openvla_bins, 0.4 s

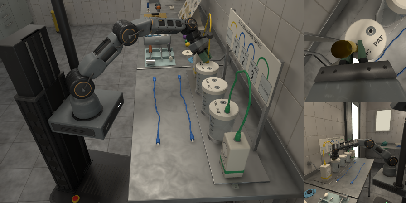R 283 -223 1260, 53 83 13, -64 50 -58, 16. Base. Camera 795, -5 -79 -61

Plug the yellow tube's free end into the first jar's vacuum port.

127 131 129 126 89 99 1 128 128 128
